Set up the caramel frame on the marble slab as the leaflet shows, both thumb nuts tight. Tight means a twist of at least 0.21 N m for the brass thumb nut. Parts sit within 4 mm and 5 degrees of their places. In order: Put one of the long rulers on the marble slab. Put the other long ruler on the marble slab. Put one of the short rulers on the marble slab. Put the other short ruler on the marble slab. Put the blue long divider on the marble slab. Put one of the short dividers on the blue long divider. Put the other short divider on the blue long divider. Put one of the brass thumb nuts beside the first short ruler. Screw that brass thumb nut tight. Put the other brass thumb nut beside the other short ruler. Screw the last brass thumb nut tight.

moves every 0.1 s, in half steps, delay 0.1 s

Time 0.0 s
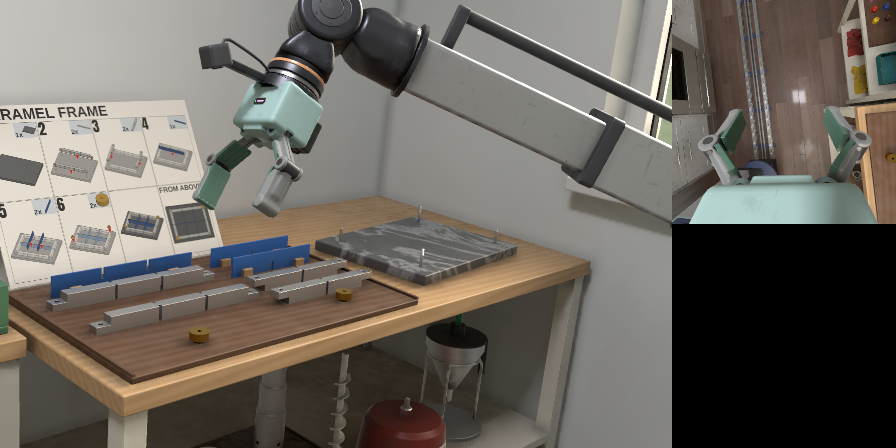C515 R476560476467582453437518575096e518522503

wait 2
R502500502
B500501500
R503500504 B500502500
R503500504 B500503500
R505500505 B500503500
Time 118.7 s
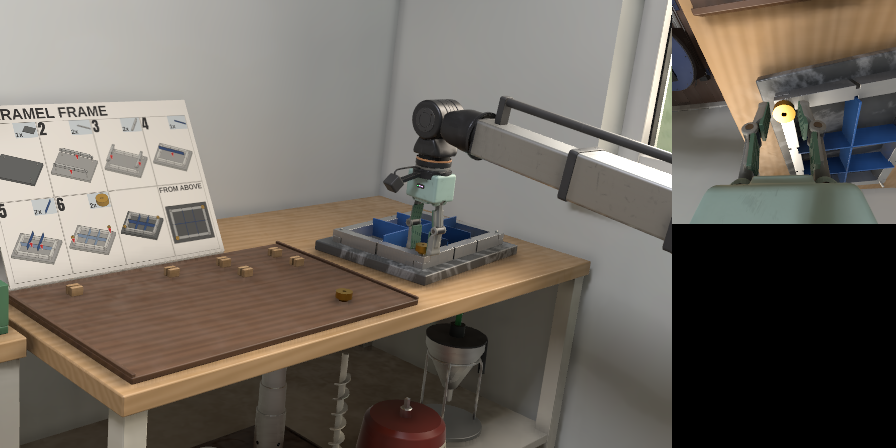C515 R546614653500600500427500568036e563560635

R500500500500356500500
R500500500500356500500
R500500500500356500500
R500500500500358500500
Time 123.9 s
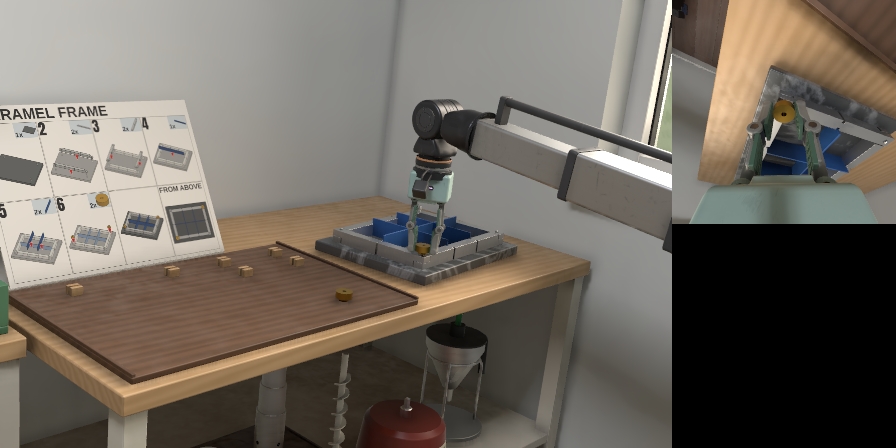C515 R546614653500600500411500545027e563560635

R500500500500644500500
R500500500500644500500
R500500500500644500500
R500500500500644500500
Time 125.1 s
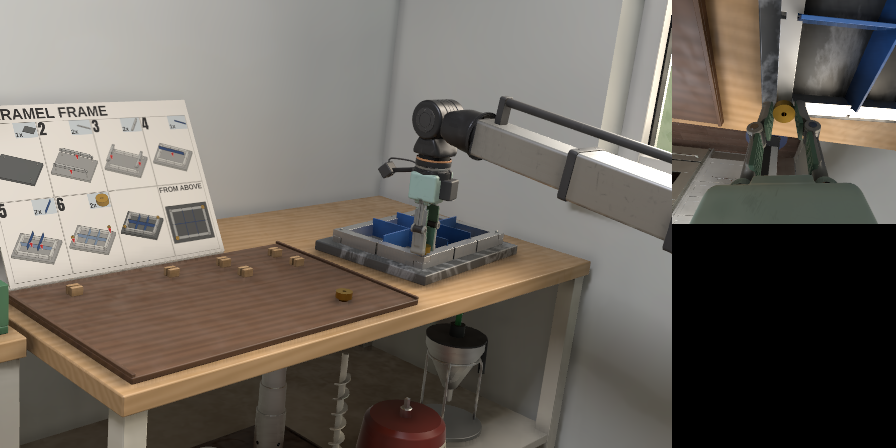C515 R546615653500600500553500585027e563560635

R500500500500500500510
R500500500500500500509
hold
hold
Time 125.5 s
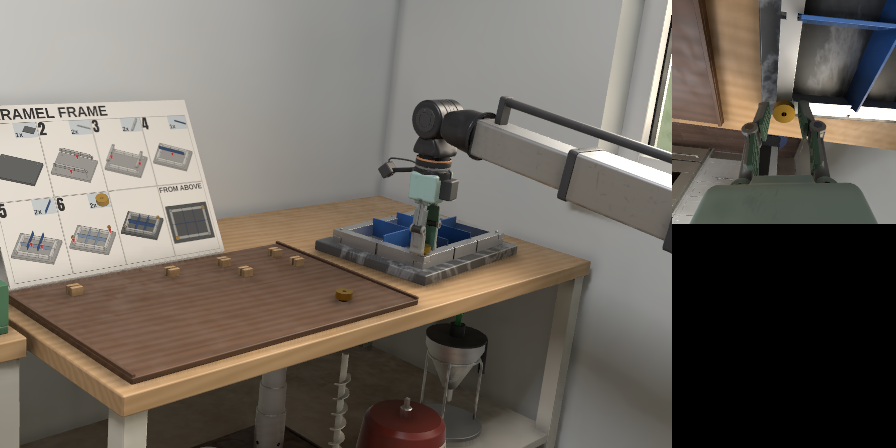C515 R546615653500600500553500585036e563560635

R500500500500476500500
R500500500500432500500
R500500500500390500500
R500500500500366500500
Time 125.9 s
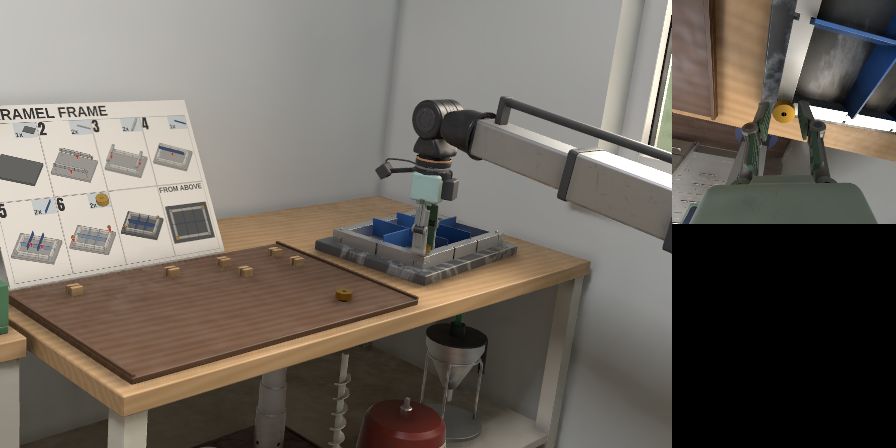C515 R546615653500600500535500594036e563560635

R500500500500360500500
R500500498500358500500
R500500500500356500500
R500500500500356500500
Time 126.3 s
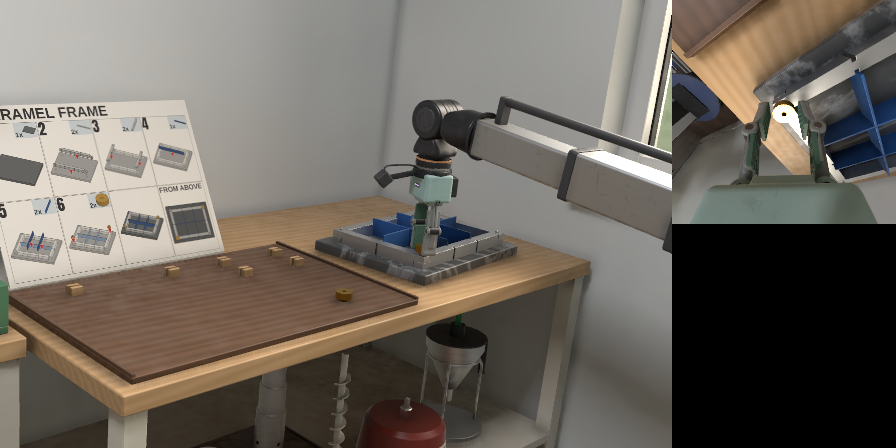C515 R546615653500600500457500590036e563560635

R500500500500356500500
R500500500500356500500
R500500500500356500500
R500500500500356500500
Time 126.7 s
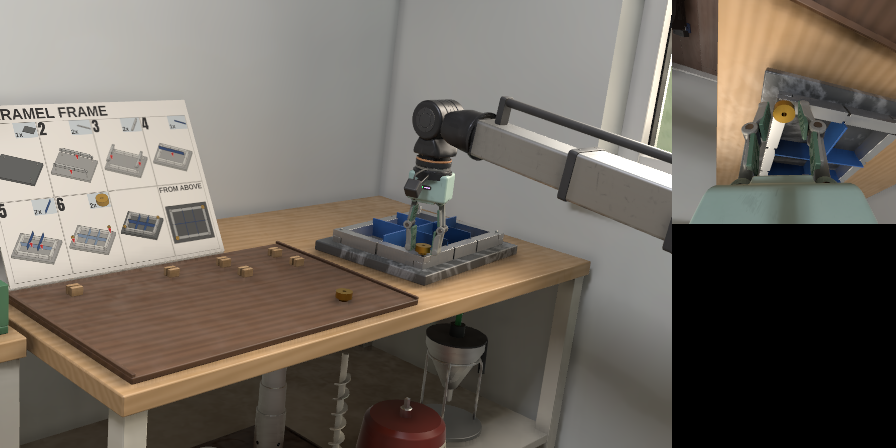C515 R546615653500600500402500520036e563560635

R500500500500358500500
R500500500500358500500
R500500500500356500500
R500500500500356500500
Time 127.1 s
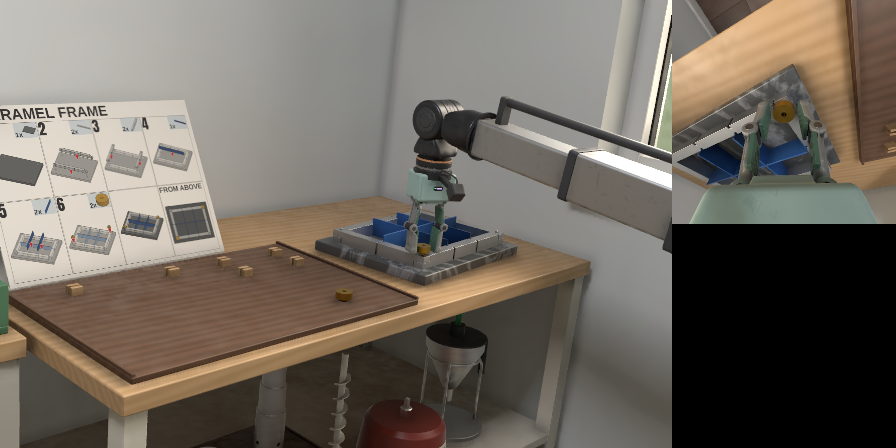C515 R546615653500600500413500451036e563560635

R500500500500356500500
R500500500500356500500
R500500500500356500500
R500500500500356500500
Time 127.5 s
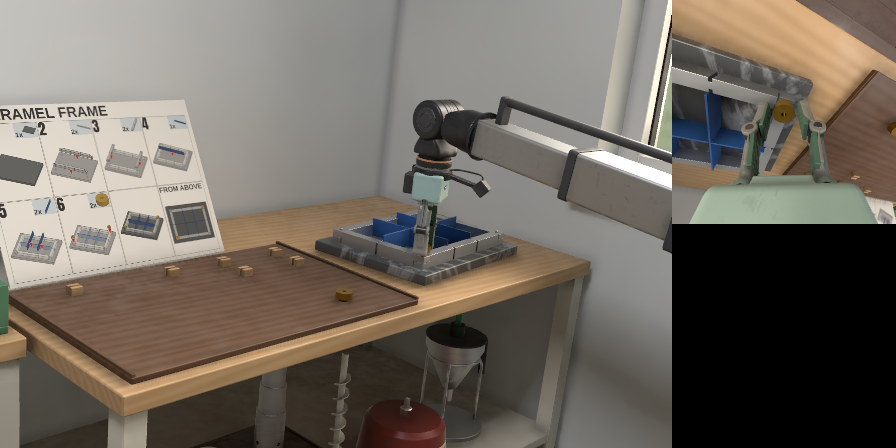C515 R546615653500600500477500403036e563560635

R500500500500356500500
R500500500502356500500
R500500500502358500500
R500500500502358500500
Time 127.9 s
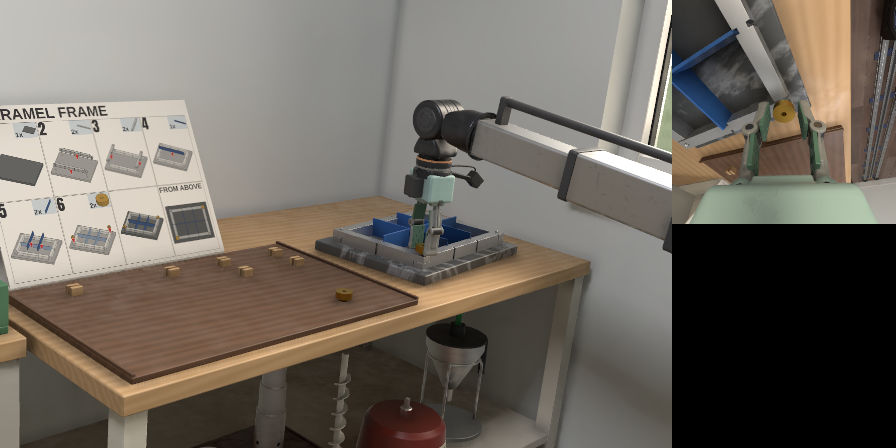C515 R546615653500600500564500423036e564561635

R500500500500356500500
R500500500500356500500
R500500500500356500500
R500500500500356500500
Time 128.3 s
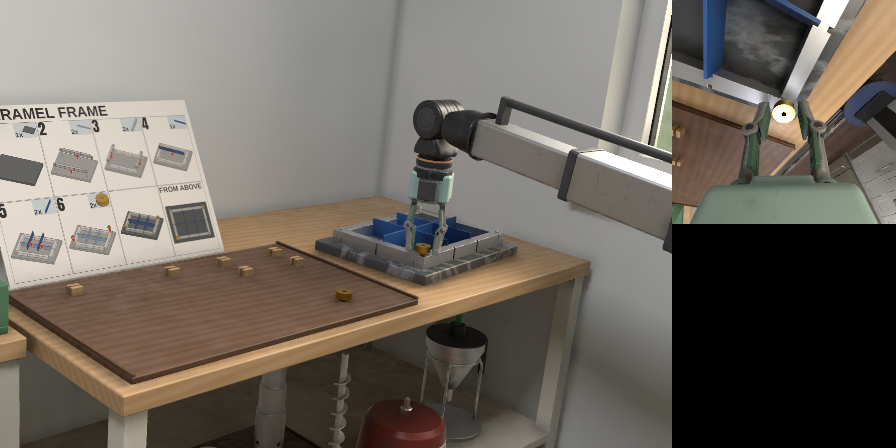C515 R546615653500600500600500495036e564561635

R500500500500382500500
R500500500500424500500
hold
hold
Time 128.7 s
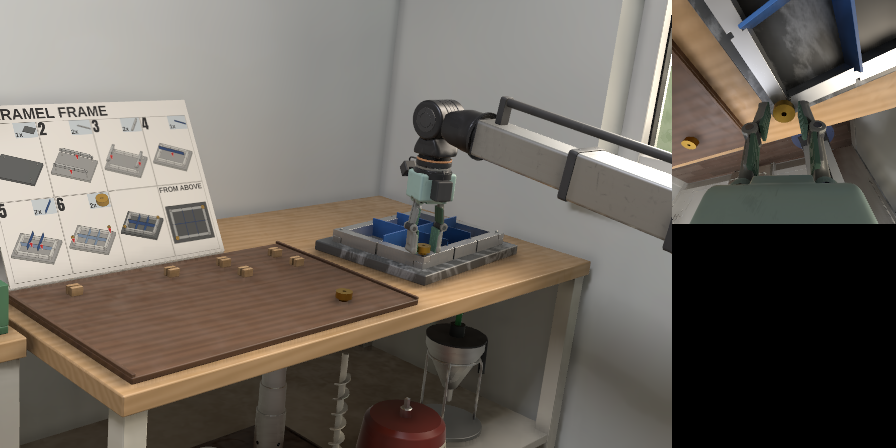C515 R546615653500600500589500545036e563561635

R500500500500498500464
hold
hold
hold
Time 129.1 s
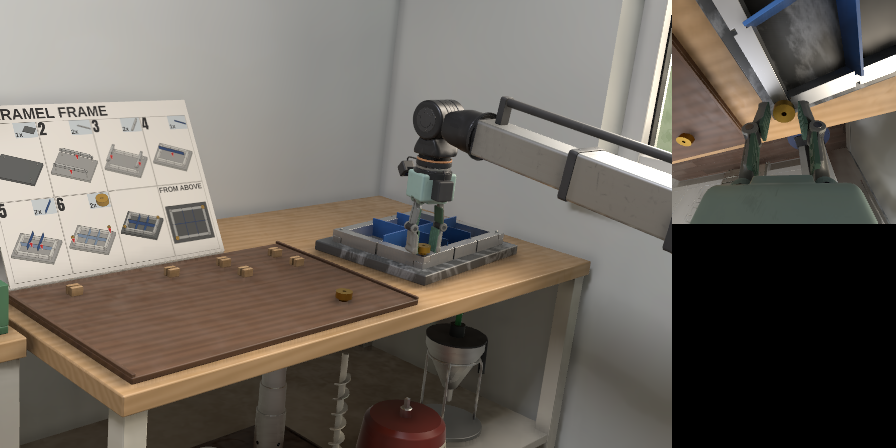C515 R546615653500600500588500547027e563561635

hold
hold
hold
hold
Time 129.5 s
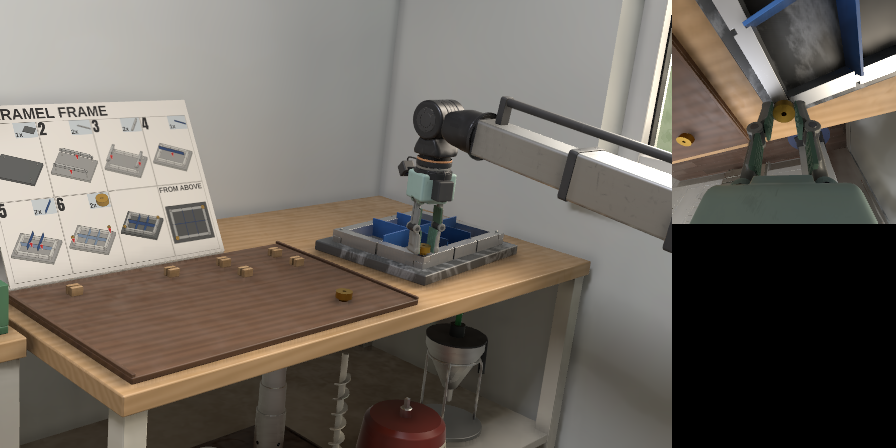C515 R546615653500600500588501547027e564561635

R500500500500546500500
R500500500500592500500
R500500500500628500500
R500500500500640500500
